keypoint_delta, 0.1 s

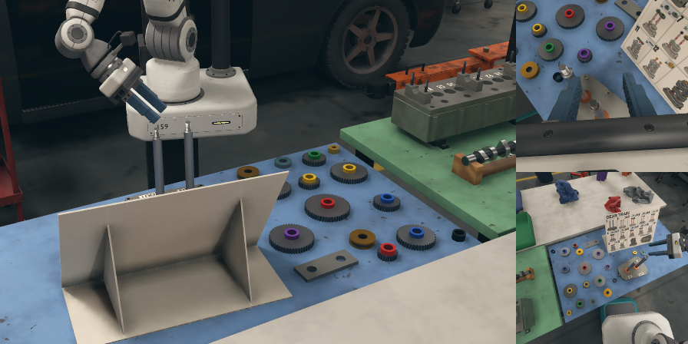R -205 623 1393, 73 67 -10, -13 -1 -99, 47. Base. Camera 902, 1 48 88, 100 -2 0

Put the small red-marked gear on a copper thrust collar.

R555494472500500499499500500 B500500500
